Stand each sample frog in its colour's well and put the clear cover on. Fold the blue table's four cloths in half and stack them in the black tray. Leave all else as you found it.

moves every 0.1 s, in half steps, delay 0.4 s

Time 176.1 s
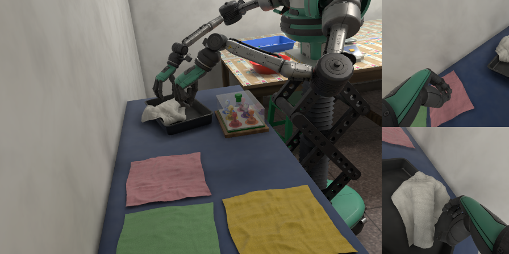C527 R458634604500600499415499447055t513511624i523581627m504580626r487581622l472584610e543559666 L487603492497600505599503510000t515458624i524450625m506450625r490458560l478459555e588580461

R508496501500524500500t501501500
R508496501500524500500
R508498499500522500500
R508498501500522500500
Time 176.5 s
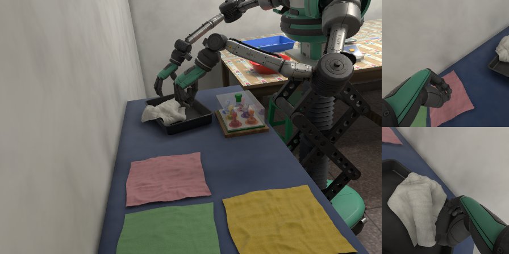C527 R460632604500600500408500461063t514508624i521585626m504586626r488585622l473588609e544557667 L487603491497600505599503510000t515458624i524450625m506450625r490458560l478459555e588580461

R508498499500522500500
R508498501500524500500
R510498500500524500500e495498495
R510500502500524500500
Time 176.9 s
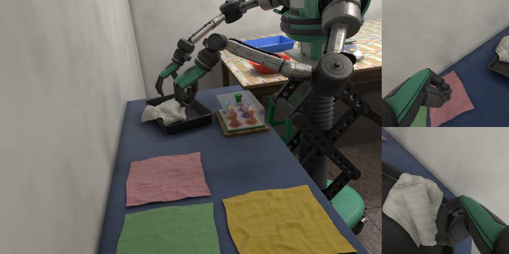C527 R462631605500600500403500476062t515508624i521585626m504586626r488585622l473588609e544558668 L487603492497600505599503510000t515458624i524450625m506450625r490458560l478459555e588580461

R510500502500522500500
R510502502500522500500
R510502502500522500500
R508502499500524500500
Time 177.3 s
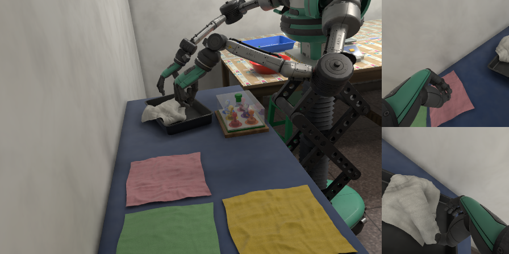C527 R463631605500600500400500493062t515508624i521585626m504586626r488585622l473588609e544558667 L487603492497600505599503510000t515458624i524450625m506450625r490458560l478459555e588580461

R508502499500524498500
R508504499500522498500
R508506501502522500500
R510516502502518500500
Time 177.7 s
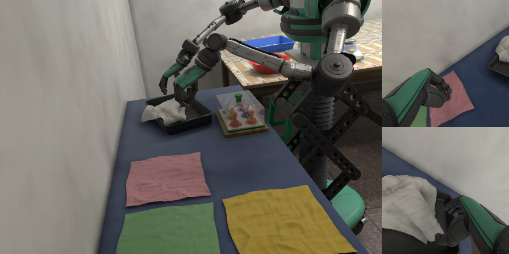C527 R465631605500600500400500508062t515508624i521585626m504586626r488585622l473588609e544559667 L487603492497600505599503510000t515458624i524450625m506450625r490458560l478459555e588580461

R510526502500512500500
R508538503500506500500
R504542501
R502540500
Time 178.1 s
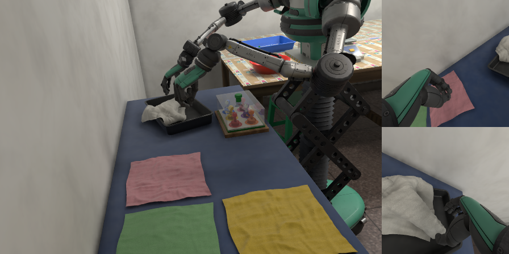C527 R467632605500600500403500524062t515508624i521585626m504586626r488585622l473588609e543561665 L487603491497600505599503510000t515458624i524450625m506450625r490458560l478459555e588580461

R502532498e498508489
R500522500
R500512500
R500508500
